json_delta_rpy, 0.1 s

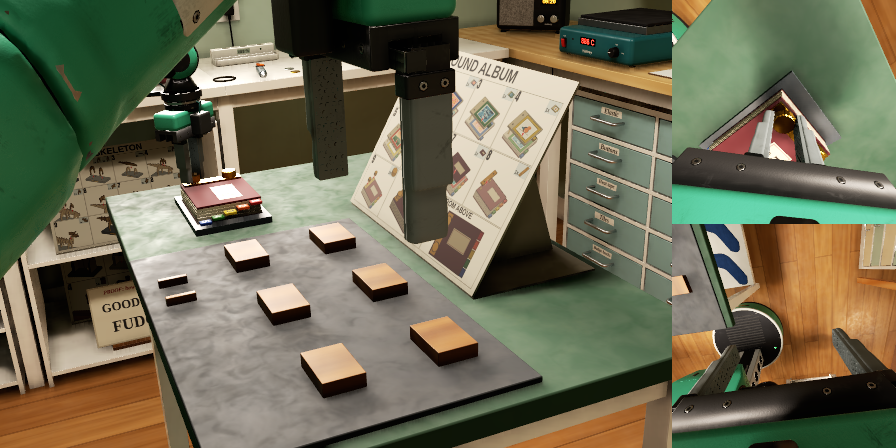R 411 -371 334, 0 0 -100, 0 -100 0, 110. L 509 596 61, 0 0 -100, 77 63 0, 24. Camera 234 -752 474, 35 86 -36, 92 -40 -6

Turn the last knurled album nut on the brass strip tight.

{"right": {"position": {"x": 0.0, "y": -0.1, "z": 0.0}}, "left": {"position": {"x": -0.9, "y": 0.2, "z": -0.1}, "rotation": {"roll": 0.1, "pitch": 0.1, "yaw": -12.2}, "grip": 0.00}}
